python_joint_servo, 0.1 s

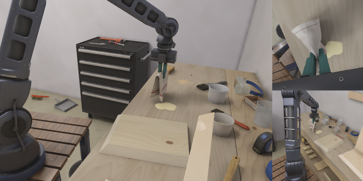R joints -61 18 -30 103 10 61 128, 666 306 1127, 1 0 -100, 98 -18 0, 8. Camera 680 -585 1471, -13 89 -44, 99 17 4
arm.servo_j([-1.057, 0.317, -0.517, 1.801, 0.179, 1.061, 2.227])
arm.gripper.move(0.008)

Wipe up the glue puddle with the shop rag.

arm.servo_j([-1.073, 0.224, -0.529, 1.919, 0.132, 1.028, 2.235])
arm.gripper.move(0.006)
